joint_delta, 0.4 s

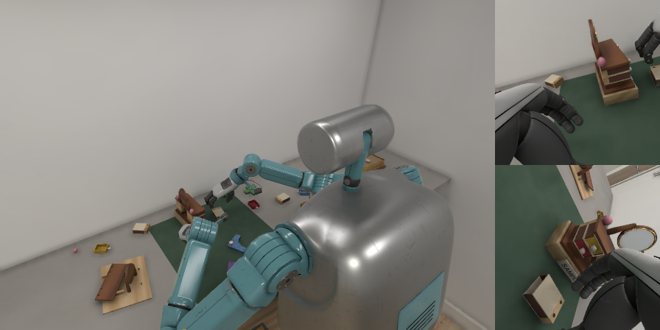R joints 68 5 -52 71 48 -62 -40, 632 41 57, 42 -7 -91, 17 99 0, 54, tips 15 12 124, 21 82 126, 4 82 125. L joints 21 45 -16 139 29 -88 71, 457 229 77, 13 -35 -93, -94 -35 0, 56, tips 15 -11 124, 21 -83 125, 4 -83 125. Torso joints 236. Base. Camera -259 558 844, 69 -51 -51, -59 -81 1

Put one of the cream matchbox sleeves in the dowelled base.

R485477490444491546476501t500500500i500500500m500500500 L500500500500500500500499t500500500i500500500m500500500 B500500500
